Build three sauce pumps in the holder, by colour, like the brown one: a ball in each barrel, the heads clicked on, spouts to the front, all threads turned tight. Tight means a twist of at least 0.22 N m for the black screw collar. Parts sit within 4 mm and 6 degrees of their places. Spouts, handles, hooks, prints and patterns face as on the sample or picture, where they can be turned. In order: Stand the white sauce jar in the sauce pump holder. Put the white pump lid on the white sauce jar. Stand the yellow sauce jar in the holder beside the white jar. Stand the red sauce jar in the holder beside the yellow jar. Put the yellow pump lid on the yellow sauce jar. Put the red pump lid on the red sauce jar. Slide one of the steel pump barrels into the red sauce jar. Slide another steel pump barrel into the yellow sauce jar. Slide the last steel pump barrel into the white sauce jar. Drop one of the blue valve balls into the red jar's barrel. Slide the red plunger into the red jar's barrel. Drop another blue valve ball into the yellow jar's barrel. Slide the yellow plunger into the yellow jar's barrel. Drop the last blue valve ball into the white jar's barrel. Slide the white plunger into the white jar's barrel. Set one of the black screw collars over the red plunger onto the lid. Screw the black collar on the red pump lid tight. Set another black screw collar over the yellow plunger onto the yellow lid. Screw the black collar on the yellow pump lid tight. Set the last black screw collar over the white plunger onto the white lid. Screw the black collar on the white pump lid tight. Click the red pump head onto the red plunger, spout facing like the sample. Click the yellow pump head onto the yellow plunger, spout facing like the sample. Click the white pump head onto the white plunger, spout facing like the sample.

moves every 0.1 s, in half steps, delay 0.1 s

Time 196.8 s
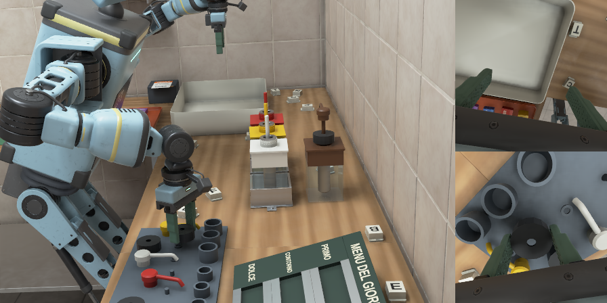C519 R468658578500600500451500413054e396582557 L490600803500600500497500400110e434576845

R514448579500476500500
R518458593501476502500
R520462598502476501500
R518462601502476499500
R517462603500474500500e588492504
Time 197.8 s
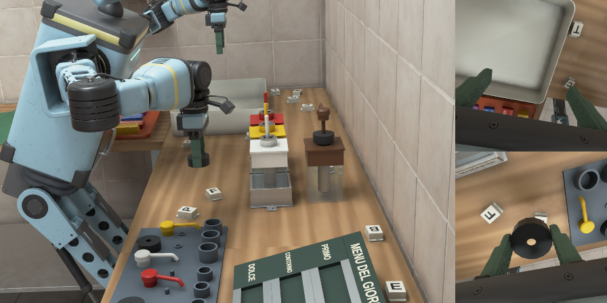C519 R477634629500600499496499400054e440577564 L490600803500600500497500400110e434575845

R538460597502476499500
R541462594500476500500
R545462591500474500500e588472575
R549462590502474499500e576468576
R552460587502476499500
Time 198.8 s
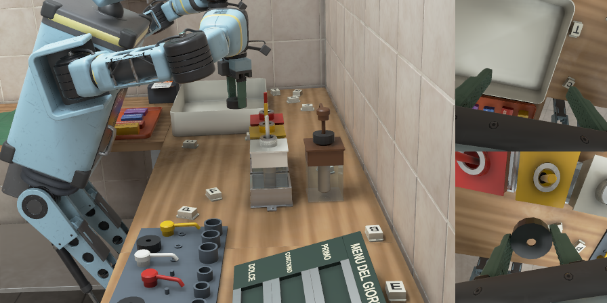C519 R504613678500600500543500410054e480565607 L490600803500600500497500400110e434576845

R561464576500476500500e526476590
R561466576499476498500
R557474569501478498500
R540498547501482498500
R521520523499488498500
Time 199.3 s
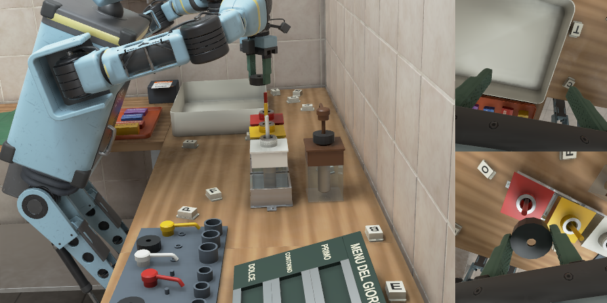C519 R520605698499600500562500421054e486561630 L490600803500600500497500400110e434575845

R508520506
hold
hold
hold
R500514500
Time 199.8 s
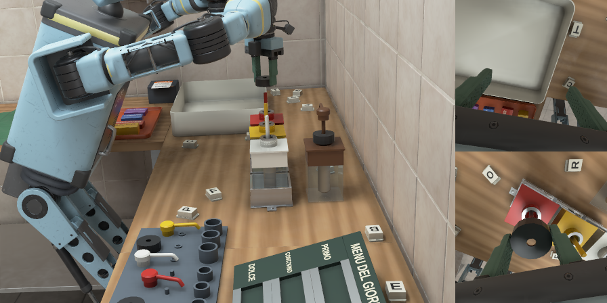C519 R521608700500600500565500424054e486563631 L490600803500600500497500400110e434575845

R500526500
R500530500
R500526500
R502524499
R502522499
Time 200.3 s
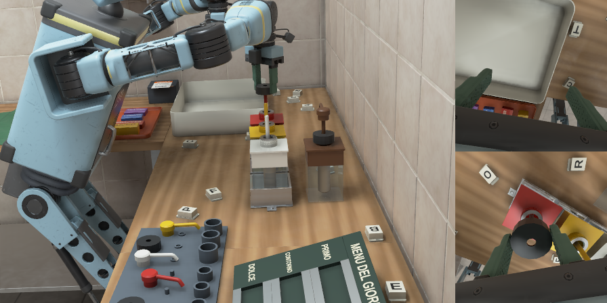C519 R522615700500600500565500424054e487566631 L490600803500600500497500400110e434575845

R500524500
R500528500
R500538500
R500546500
R500540500
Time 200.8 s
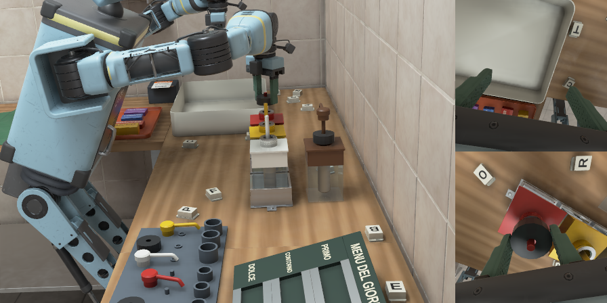C519 R521624700500600500565500424054e488571630 L490600803500600500497500400110e434575845

R500528500
R500522500
R500518500
R500510500
hold
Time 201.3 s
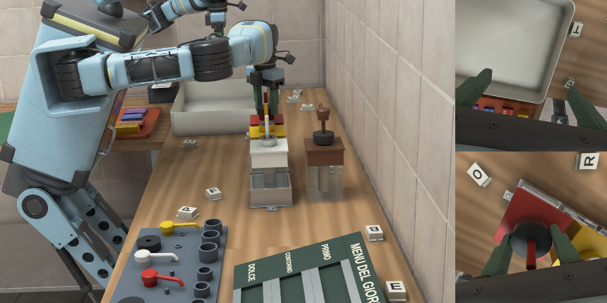C519 R521629700500600500565500424054e488574630 L490600803500600500497500400110e434575845

hold
R502508499500542500505
R502508499500586500500
R501508498500604500500
R501508498500604500500e499492498
R499506498500606500500
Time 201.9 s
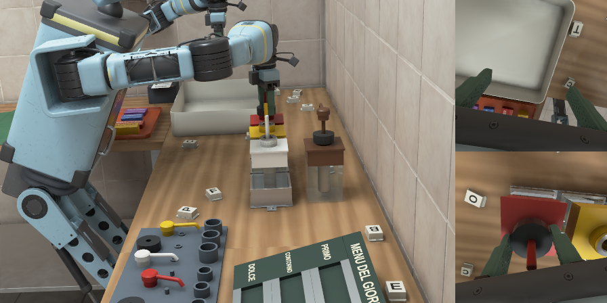C519 R522629700500600500510500400054e488573630 L490600803500600500497500400110e434576845

R500506500502606499500
R500506500502606499500
R500506500500604500500
R500506500500606500500
R500506500502604499500
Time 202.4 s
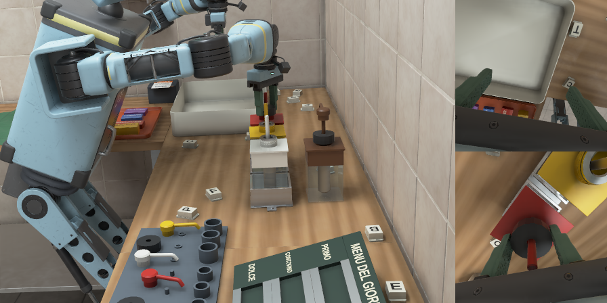C519 R521629700500600500422500437054e488572630 L490600803500600500497500400110e434576845

R500506500500604500500e497488497
R500506500499604498500
R501506502499604498500
R501506502500604500500
R501506502500604500500
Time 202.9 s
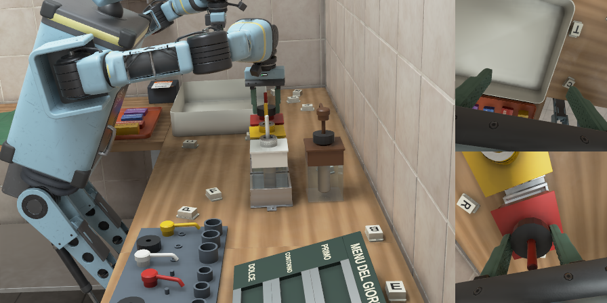C519 R521630700500600500404500530054e487570630 L490600803500600500497500400110e434575845

R501504502499606498500
R501504502499604498500
R501504502500604500500
R502504501500604500500e499490504
R502504501500604500500
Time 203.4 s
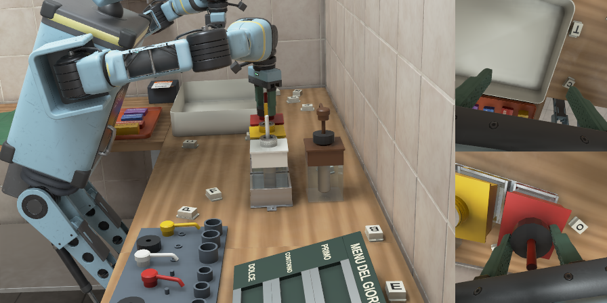C519 R521630700500600500472500596054e487567630 L490600803500600500497500400110e434576845

R502504501500604500500
R502504501500604500500
R502504501500604500500
R502504501500604500500e498484507
R502502501500606500500
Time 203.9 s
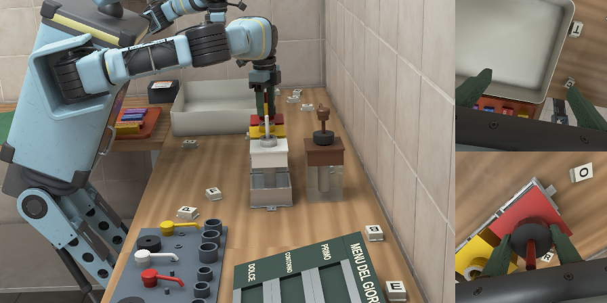C519 R521630700500600500564500577054e487564631 L490600803500600500497500400110e434576845

R502502501500604500500
R502502501500604500500
R502502501500598500511
R502502501500558500500
R502500499500520500500
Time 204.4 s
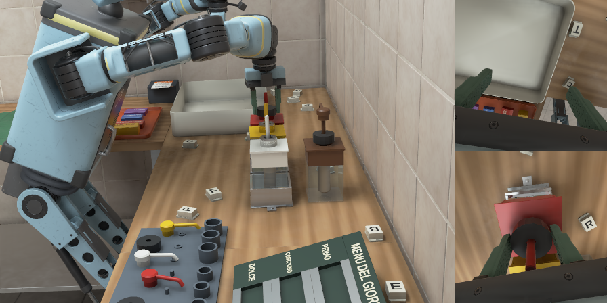C519 R521630700500600500600500495065e486562633 L490600803500600500497500400110e434576845

hold
hold
hold
R498500501500454500500
R498500501500408500500
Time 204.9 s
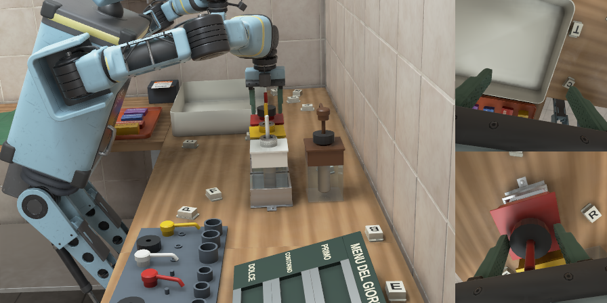C519 R521630700500600500600500496065e486562632 L490600803500600500497500400110e434576845

R499500498500394500500
R499498498500392500500
R499500498500394500500e501506498
R498500501500392500500
R498498501500392500500
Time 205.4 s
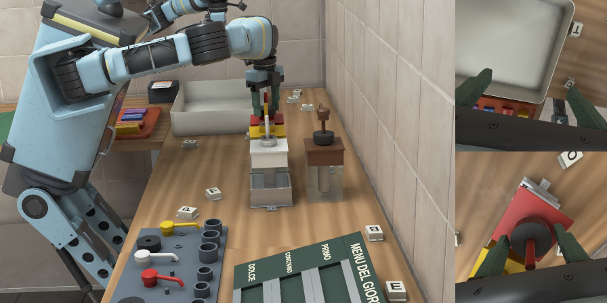C519 R521630700500600500557500582065e487565631 L490600803500600500497500400110e434576845

R499498498500392500500
R499498498500392500500
R500500500500394500500
R501500502499394498500
R500502500500394500500
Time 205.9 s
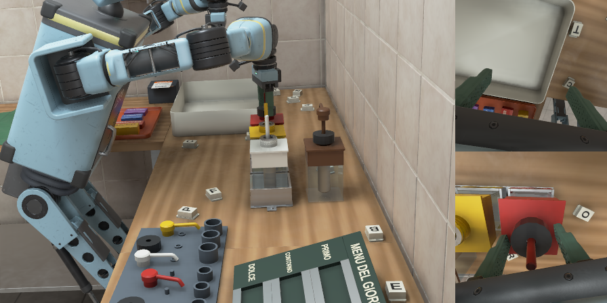C519 R521629700500600500459500591065e487568630 L490600803500600500497500400110e434576845

R500502500500392500500
R500500500500392500500e500502500
R500500500500392500500
R500500500500392500500
R499502498500392500500
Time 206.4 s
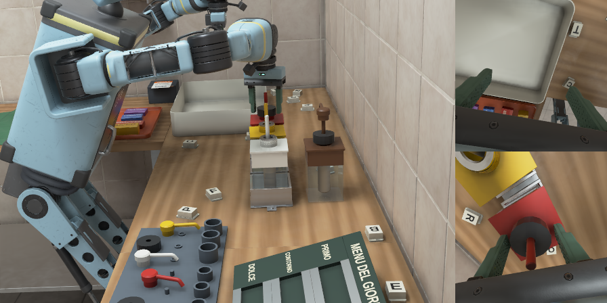C519 R521630700500600500401500512065e487570630 L490600803500600500497500400110e434575845

R500500500500392500500
R500500500500392500500
R500500500500392500500
R500500500500392500500
R500500500500392500500
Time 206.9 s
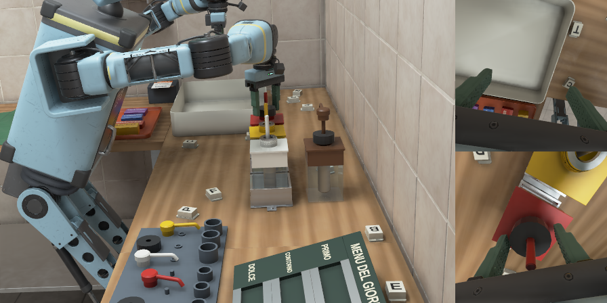C519 R521629700500600500438500422065e488573630 L490600803500600500497500400110e434575845

R500500500500392500500e501498502
R500500500500400500485
R500500500500438500500
R500502500500478500500
hold
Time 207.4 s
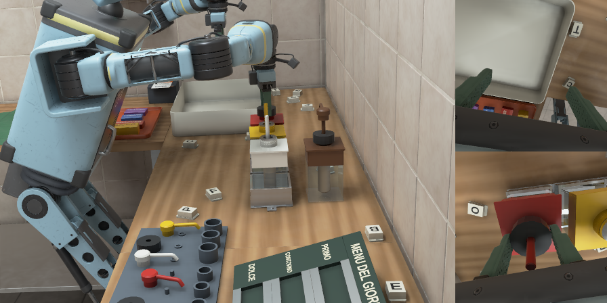C519 R521629700500600500512500401054e488573630 L490600803500600500497500400110e434575845

R500500500500508500500
R500502500500546500494
R500502500500586500500
R500502500500604500500
R500502500500606500500
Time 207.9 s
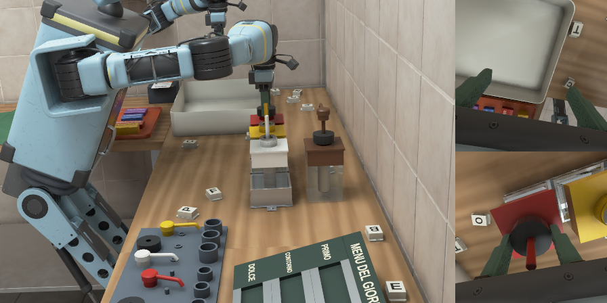C519 R521629700500600500469500405054e488573630 L490600803500600500497500400110e434575845

R500502500500608500500
R500502500500608500500e498486501
R500500500500608500500
R499500498500608500500
R500500500500608500500
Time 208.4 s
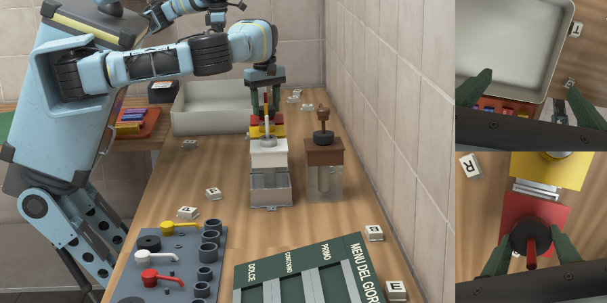C519 R521630700500600500402500478054e487570630 L490600803500600500497500400110e434575845

R500500500500606500500
R500500500500606500500
R500500500500608500500
R498500501500608500500
R498500501500608500500
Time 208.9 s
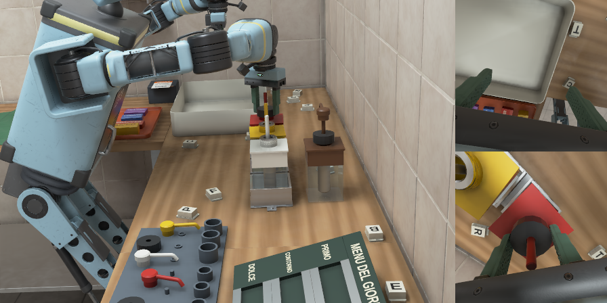C519 R521630700500600500430500571054e487569630 L490600803500600500497500400110e434575845

R500500500500608500500e499486502
R501500502500608500500
R499500502500608500500
R501500502502608499500
R501500502502608499500
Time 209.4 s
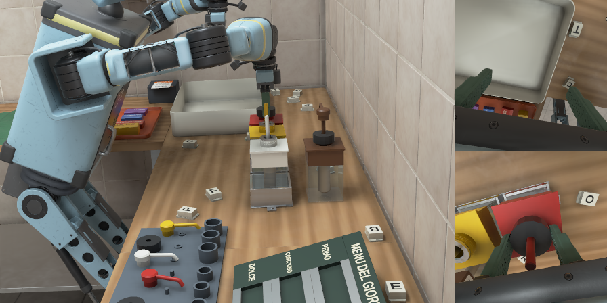C519 R521630700500600500525500597054e487566631 L490600803500600500497500400110e434576845

R498500501500608500500e496484501
R498500501502608499500
R501500502502608499500
R501500502500608500500
R501500502500600500511
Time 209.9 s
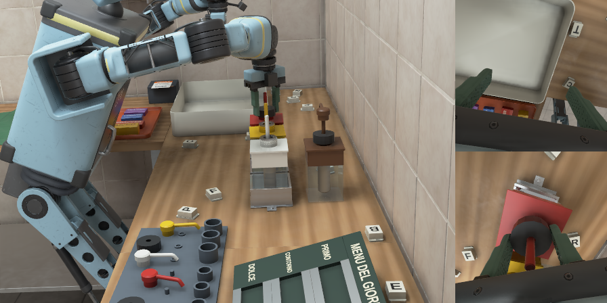C519 R521630700500600500596500529054e486563632 L490600803500600500497500400110e434575845

R501500502502562499500
R501498502502520499500
R501498502499504498500
hold
R500500500
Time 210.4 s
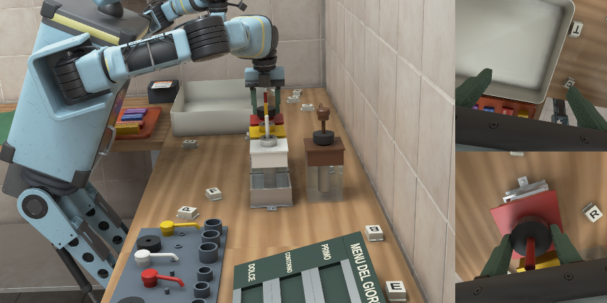C519 R521630700500600500600500491065e486562632 L490600803500600500497500400110e434575845

hold
hold
hold
hold
R500500500500454500500
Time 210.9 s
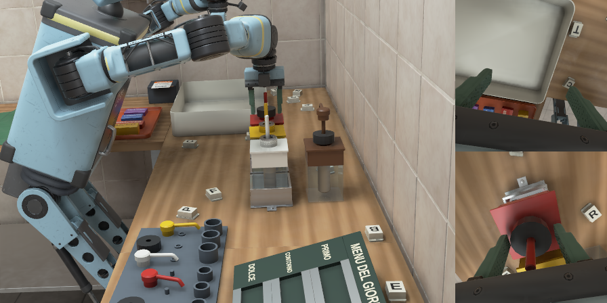C519 R521630700500600500600500491065e486562632 L490600803500600500497500400110e434575845

R500500500500408500500
R499500498500392500500
R499500498500394500500e501506496
R500500500498392501500
R500500500498392501500
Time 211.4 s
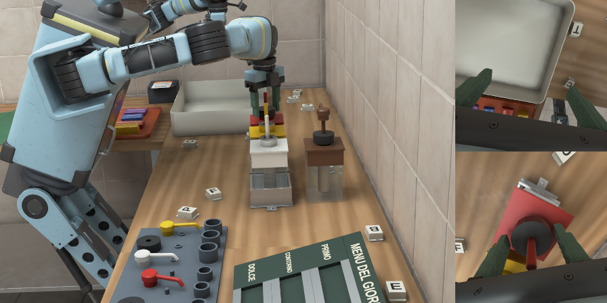C519 R521630700500600500565500576065e487565631 L490600803500600500497500400110e434575845

R500502500500392500500
R502500499500392500500
R500500500500394500500
R500500500500392500500
R500502500500392500500
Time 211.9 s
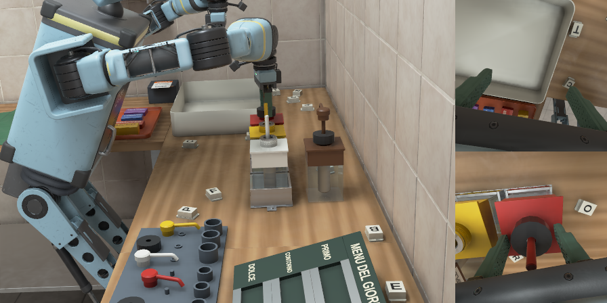C519 R521630700500600500469500595065e487568630 L490600803500600500497500400110e434575845

R500502500500392500500
R500500500500394500500e499502498
R500500500500392500500
R500500500500392500500
R500500500500394500500
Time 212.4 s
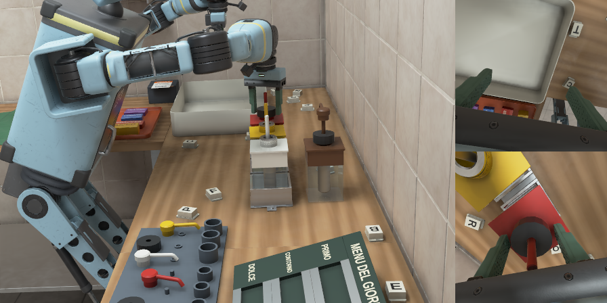C519 R521630700500600500402500522065e487571630 L490600803500600500497500400110e434575845

R500500500500394500500
R500500500500392500500
R498500501500392500500
R498500501500392500500
R500502500500392500500
